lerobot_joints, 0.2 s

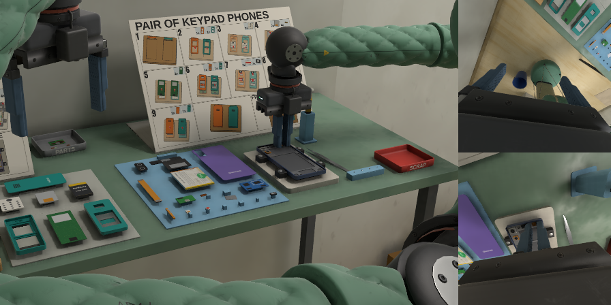R joints 101 63 -94 120 -83 92 -100, 651 -314 35, -1 0 -100, -39 -92 1, 11. L joints 120 65 -83 120 -61 112 -118, 550 327 302, 0 0 -100, 0 -100 0, 110. Torso joints 489. Camera -111 798 604, 58 -71 -41, -77 -64 3
{"right_j1.pos": 100.8, "right_j2.pos": 63.5, "right_j3.pos": -94.3, "right_j4.pos": 120.3, "right_j5.pos": -83.3, "right_j6.pos": 92.4, "right_j7.pos": -100.0, "right_grip.pos": 10, "left_j1.pos": 119.5, "left_j2.pos": 64.6, "left_j3.pos": -82.5, "left_j4.pos": 120.0, "left_j5.pos": -60.6, "left_j6.pos": 111.9, "left_j7.pos": -117.9, "left_grip.pos": 100, "t1.pos": 489.1}

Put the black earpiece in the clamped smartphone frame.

{"right_j1.pos": 100.8, "right_j2.pos": 63.3, "right_j3.pos": -94.2, "right_j4.pos": 120.2, "right_j5.pos": -83.2, "right_j6.pos": 92.5, "right_j7.pos": -100.0, "right_grip.pos": 10, "left_j1.pos": 119.5, "left_j2.pos": 64.6, "left_j3.pos": -82.5, "left_j4.pos": 120.0, "left_j5.pos": -60.6, "left_j6.pos": 111.9, "left_j7.pos": -117.9, "left_grip.pos": 100, "t1.pos": 489.2}
